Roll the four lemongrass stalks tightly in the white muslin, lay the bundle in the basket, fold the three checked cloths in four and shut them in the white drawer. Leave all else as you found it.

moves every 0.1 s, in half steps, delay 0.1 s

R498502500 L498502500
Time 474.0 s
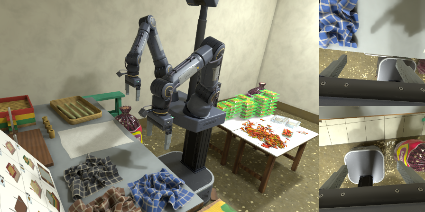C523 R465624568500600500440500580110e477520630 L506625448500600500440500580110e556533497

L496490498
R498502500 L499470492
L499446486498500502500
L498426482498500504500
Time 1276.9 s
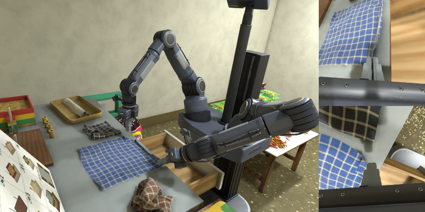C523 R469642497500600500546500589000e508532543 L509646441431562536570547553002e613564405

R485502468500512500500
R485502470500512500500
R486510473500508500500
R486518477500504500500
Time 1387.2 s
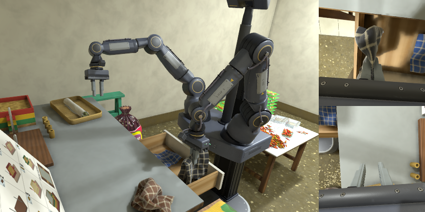C523 R428604513511593465421486440028e493542566 L546647445505600494440508579003e587524455

hold
hold
hold
hold
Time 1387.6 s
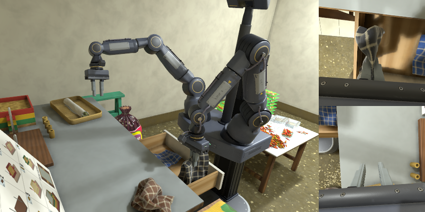C523 R428604513511593465421486440028e493542566 L547649445505600493440509579003e585524455

hold
L500500500
hold
hold
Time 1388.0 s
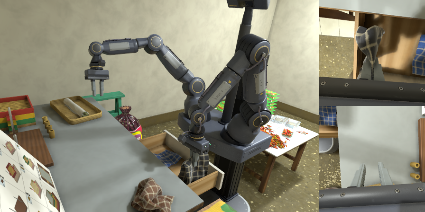C523 R428604513511593465421486440028e493542566 L546649445505600493440509579003e585524455

hold
hold
hold
L504510498498500500500
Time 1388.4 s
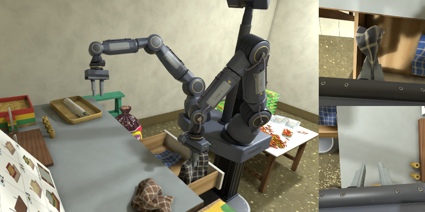C523 R428604513511593465421486440028e493542566 L546649445505600493440509579003e585525455

L504520498496500498500
L497528508492500495500
L488528519491500493500
L483528527489500491500
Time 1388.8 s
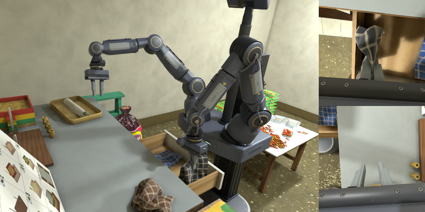C523 R428604513511593465421486440028e493542566 L546654446508599490440513579003e580526456

L481528530487500491500
L483530527485500491500
L484532525483500488500
L486534523481500486500
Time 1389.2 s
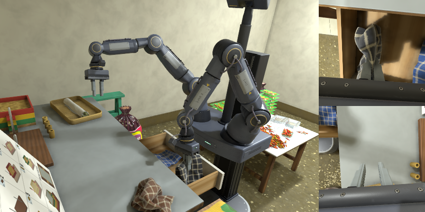C523 R428604513511593465421486440028e493542566 L542660451515597480441525577003e567531466

L488536521479500484500
L488536519478500482500
L488536519476500482500
L490534517474500481500
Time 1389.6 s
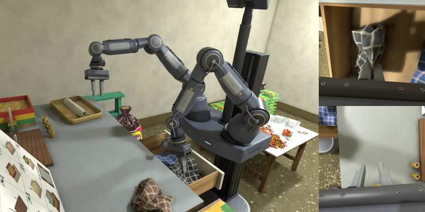C523 R428604513511593465421486440028e493542566 L539668456527590465446544572003e554541480

L493530515476500482500
L493522511483500486500
L495516508489500491500
L500506504494500497500
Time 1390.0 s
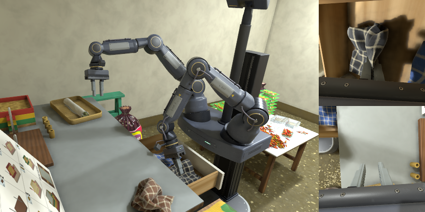C523 R428604513511593465421486440028e493542566 L537673459537580453452560564003e545553493

hold
hold
hold
hold
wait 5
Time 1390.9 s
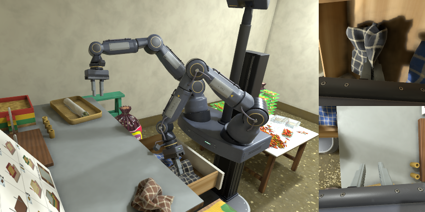C523 R428604513511593465421486440028e493542566 L536674459537579451452561563003e544555494

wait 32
L502500498500500500517
hold
hold
hold
hold
hold
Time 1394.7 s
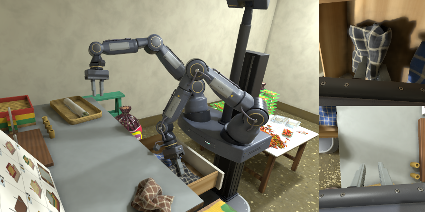C523 R428604513511593465421486440028e493542566 L536674459537579451452561563020e544555494

hold
hold
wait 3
L493498511
L484496523
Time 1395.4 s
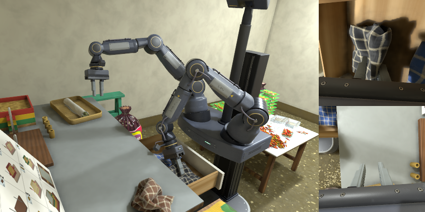C523 R428604513511593465421486440028e493542566 L536674459537579451452561563020e544555494

L477492532
L475486536502500502500
L475476536509500507500
L479464528515500511500
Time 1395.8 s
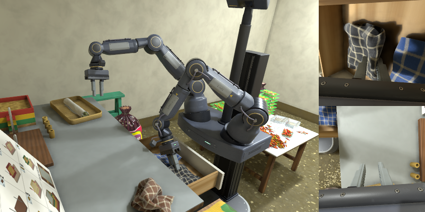C523 R428604513511593465421486440028e493542566 L531672466536580452452560563020e545556497

L489456511519500514500
L498454498523500516500
L503450488524500518500
L503448486524500518500
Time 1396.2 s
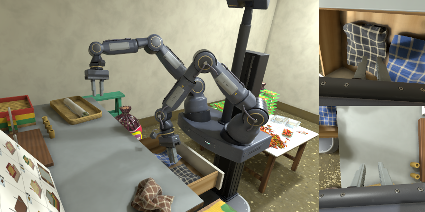C523 R428604513511593465421486440028e493542566 L529663468527589464446545571020e551545490

L503448486522500518500
L505448484523500516500
L510450483519500514500
L514452483517500514500
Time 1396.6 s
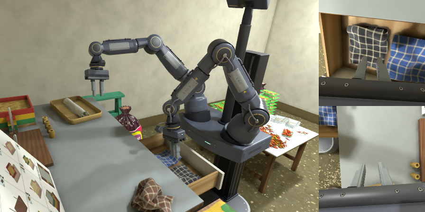C523 R428604513511593465421486440028e493542566 L529652465515597480442525577020e564532477

L518452482513500509500
L520452478511500507500
L520452478509500507500
L522452478509500507500
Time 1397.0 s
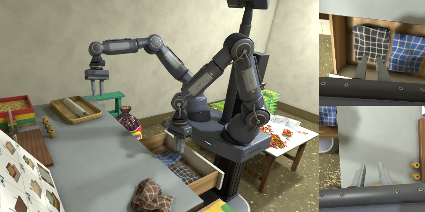C523 R428604513511593465421486440028e493542566 L532642461508599489440514579020e577525467

L522452478509500507500
L522454478509500507500
L522454478507500507500
L520458480507500507500
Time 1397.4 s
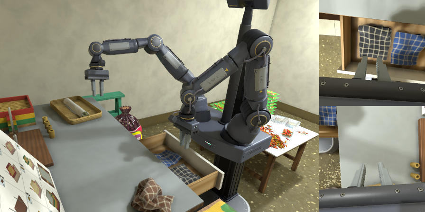C523 R428604513511593465421486440028e493542566 L537633456503600496440505580020e590521461

L515468485506500505500
L511480491504500502500
L506488497
L502496498502500500500
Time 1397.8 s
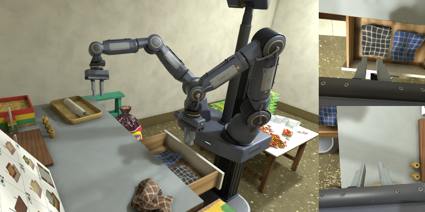C523 R428604513511593465421486440028e493542566 L539627453500600499440501580020e600519459

hold
hold
R511500493502504500506 L497498490500508500512
R522502484502508500500 L494496479500516500500
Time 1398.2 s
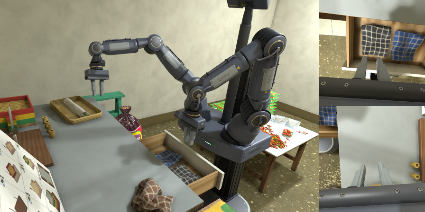C523 R428604513511593465421487440028e493542566 L539627453500600500440500580020e600519458

R533502473504510500500 L489496467500524500500
R541504468506512499500 L486496459500532500500
R545504464506514499500 L482496454500536500500
R545504466506514499500 L482496454500536502500
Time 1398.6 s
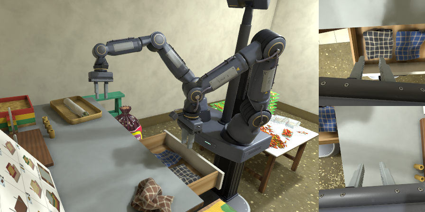C523 R435605507509594467416489446034e497538565 L536626446500600500457500590032e598520456

R543504466506514499500 L484496456500536502500
R543506466506514499500 L484494454498536500500
R545506464506514497500 L482496454498536500500
R545504466506514497500 L482496454500536500500
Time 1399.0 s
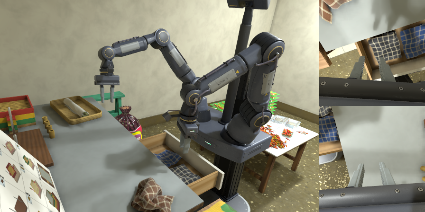C523 R443607500506595471411492455034e501534563 L532625436500600500482500598032e596522451

R543504466506514499500 L482496454500536500500
R545506466508514499500 L482496454500536500500
R543506466506514499500 L484496456500534502500
R545506464506514499500 L484496456500536502500
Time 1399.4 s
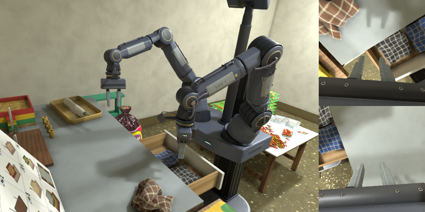C523 R452608493505597475407496464034e505531560 L528625427500600500508500600032e593525447

R541508466506514499500e515490473 L488498461500536500500
R541510466504516498500e515492471 L491502465498536500500
R542512464504516498500 L493504465498536500500
R540512463504514500500 L495504467500534500500
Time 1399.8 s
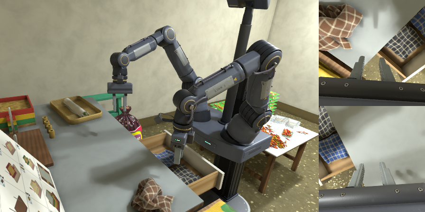C523 R461610485504597478403498474034e508529555 L525625418500600500533500594032e591528442

R540514461504514500500 L495506469500536500500
R540514461504516498500 L497508470500536500500
R540514463504516498500 L497506470500536502500
R540514463504514500500 L497506468500534502500
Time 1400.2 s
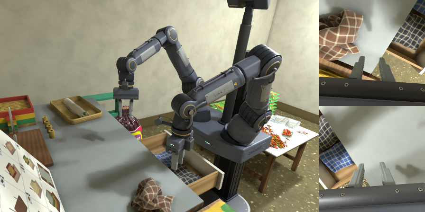C523 R469613477502598481401499485034e510528549 L524626412500600500556500583032e589532438

R540514463502514500500 L495506467500536500500
R540512463502514498500 L495506469500536500500
R540512463504516498500 L497506470498536500500
R540512463504516500500 L497504470498534500500
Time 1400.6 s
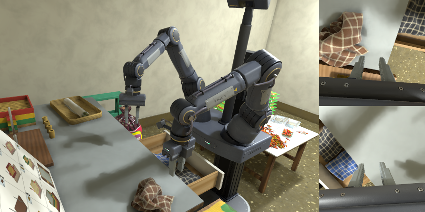C523 R477617469501599483400500495034e512528543 L523628405500600500575500566032e588535433

R540512463504514500500 L497506472500534500500
R539514465504514500500 L495506469500536500500
R537514465504514498500 L495506469500534502500
R535512467502514498500 L496504474500532502500
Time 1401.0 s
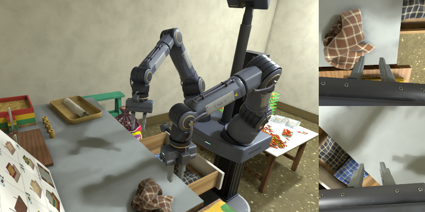C523 R485620461499599486400500506034e516529535 L522629398500600500590500544032e587539430

R526508476502510500500 L498502482500524500500
R519504486500506500500 L499502488500516500500
L498500496
L500498500498502500500
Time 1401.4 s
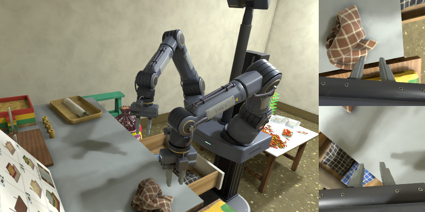C523 R490621456499599488401500513034e518530530 L521630394500600500595500530032e587542427

R500498502500500500500
hold
hold
hold
R500500504
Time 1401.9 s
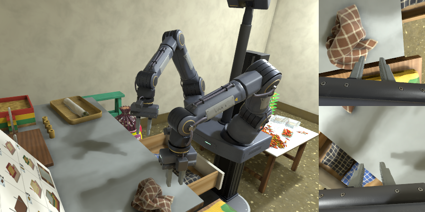C523 R490621456499599488401500513034e518530530 L521630394500600500596500530032e587542427

R498500504 L500498504
hold
hold
hold
L504494500502492500500
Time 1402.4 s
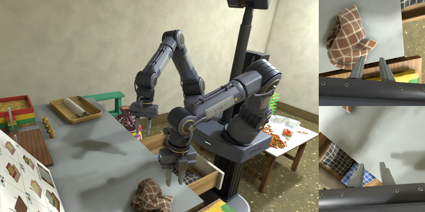C523 R489622456499599488401500513034e518530530 L521630394500600500596500530032e586542427

L506492499502482500500
L511490495502474500500
L511490495502466500500
L512488495504462500500
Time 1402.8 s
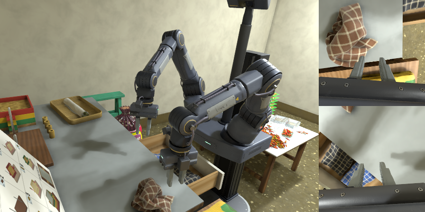C523 R489622456499599488401500513034e518530530 L522629393500600501592500540032e587542427

L512488495504464500500
L512488495504464500500
L513488493504462500500
L512488495502464500500
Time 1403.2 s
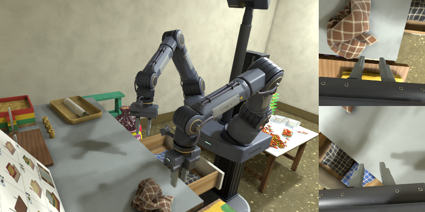C523 R489622456499599488401500513034e518530530 L525627392499600504578498563032e588541427

L512488495502464500500
L511488495504462500500
L511490493504462500500
L511490495504464500500
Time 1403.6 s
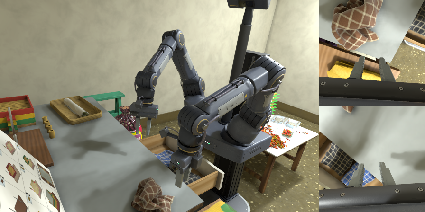C523 R489622456499599488401500513034e518530530 L527625390498600506558497581032e590539428

L512490495502464500500
L512488495502464500500
L511490495504464500500
L510492497504464500500
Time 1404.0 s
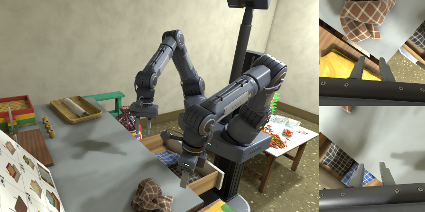C523 R489622456499599488401500513034e518530530 L529623389496600507534495594032e591538429

L510492497504462500500
L510490497504462498500
L510490497504464498500
L508492499506464499500
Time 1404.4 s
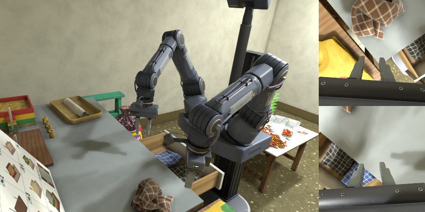C523 R489622456499599488401500513034e518530530 L531622388494599509508492599032e592537430

L510492499506464497500
L510492497506464497500
L508494499506464497500
L508494499504464496500
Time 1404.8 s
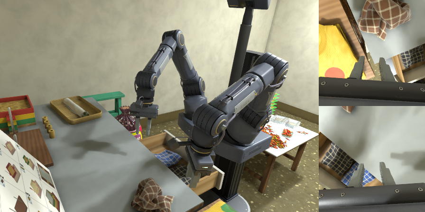C523 R489622456499599488401500513034e518530530 L533620387493599512481487597032e592536430

L508494501504464498500
L508494499506464499500
L510494499506464497500
L508494499506464497500
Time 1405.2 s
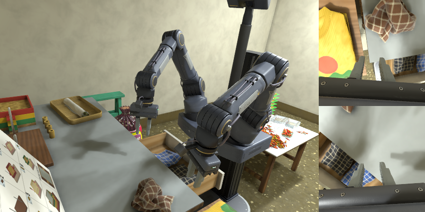C523 R489622456499599488401500513034e518530530 L535620386491599513456484588032e593536430

L508492499506464499500
L508494499506464499500
L508494499506464497500
L508494499504466496500
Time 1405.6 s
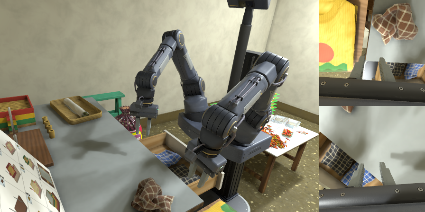C523 R489622456499599488401500513034e518530530 L536619385489598516434481573032e593535431

L508494499504468496500
L506494501504474498500
L504496500502482498500
L502498502500492500500
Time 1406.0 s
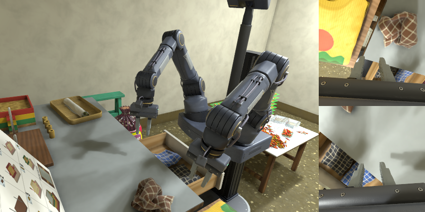C523 R489622456499599488401500513034e518530530 L538618385488598517419481556032e594535431

hold
hold
B500501500
B500510500
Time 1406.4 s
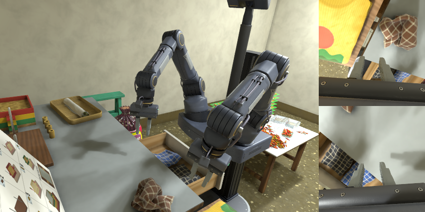C523 R489622456499599488401500513034e518530530 L538618385487598516417481552032e594535432

B500525500
B500538500
B500541500
B500533500
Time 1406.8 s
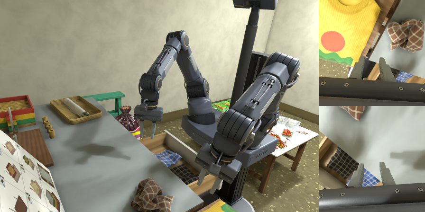C523 R496622448499599488401500513034e523530523 L544618376488598516417481553032e599535425

B500518500
hold
hold
hold
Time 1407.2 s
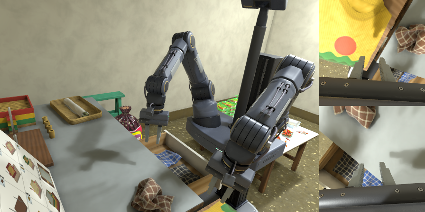C523 R500622442499599488401500513034e528530516 L548618371487598516417481553032e605535417

hold
hold
hold
hold
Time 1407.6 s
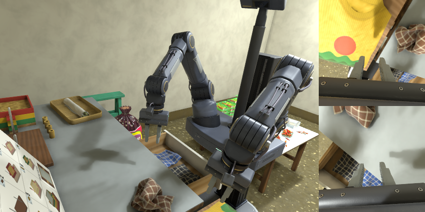C523 R500622442499599488401500513034e528530516 L548618371487598516417481553032e604535417

R505500494500492500496
R509504485502484500500
R514506475504476500500
R519508468506470503500
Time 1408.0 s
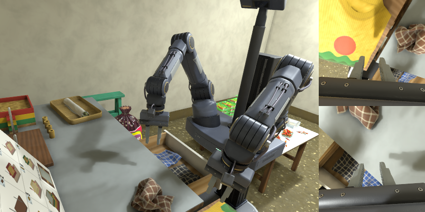C523 R501622440499599489400500505032e528531514 L548618371487598516417481553032e604535417

R519508464504466502500
R521508464504466502500
R519508466506466501500
R519508464506466501500
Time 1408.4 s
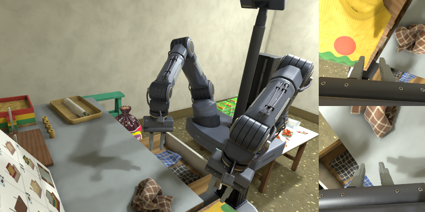C523 R505624432500600493402499482030e527536507 L548618371487598516417481553032e604535417

R519508464504466502500
R519508466504466502500
R519508468504466500500
R517510465504466500500
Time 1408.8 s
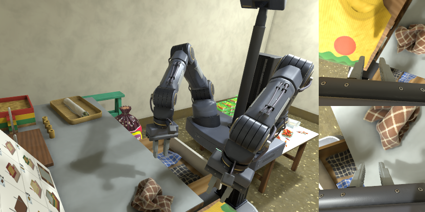C523 R509626424501600497410499457030e528542500 L548618371487598516417481553032e604535418

R517512463504468502500
R522516462504468502500
R524522458502466502500
R524526456500466500500
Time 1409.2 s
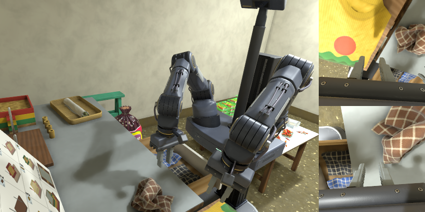C523 R513629417500600500420500439030e529549491 L548618371487598516417481553032e604535418

R526530454500466500500
R525532452498466500500
R524530454498466500500
R522528458498470500500
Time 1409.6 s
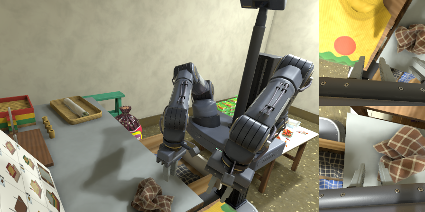C523 R518636406500600500440500420030e532560483 L548618371487598516417481553032e604535418

R517522471500478500500
R512514481500484500500
R507506493
hold
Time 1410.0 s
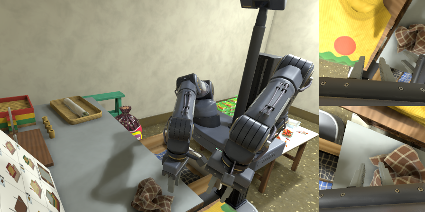C523 R522640400500600501453501411030e535570476 L548618371487598516417481553032e604535418

hold
hold
R500502502498508500503
R498504502498516502500
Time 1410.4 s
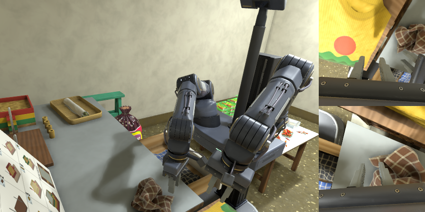C523 R522640399500600500453500412030e536570476 L548618371487598516417481553032e604535418

R496508504498522502500
R497510506500528502500
R495512506500532500500
R496512504498532500500
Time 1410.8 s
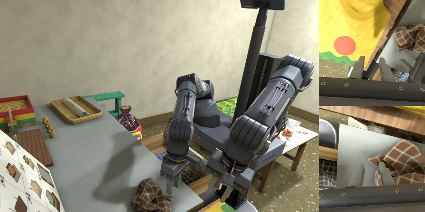C523 R521643400499600500438499421033e535569476 L548618371487598516417481553032e604535418

R496514504498532502500
R498512504498532502500
R498512504498530502500
R495514506500528502500
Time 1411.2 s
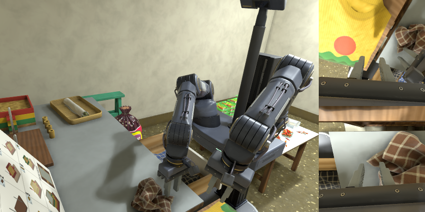C523 R520646400498600499422498438033e535570476 L548618371487598516417481553032e604535418

R498520504500518500500
R500524502
R500520504
R502514504
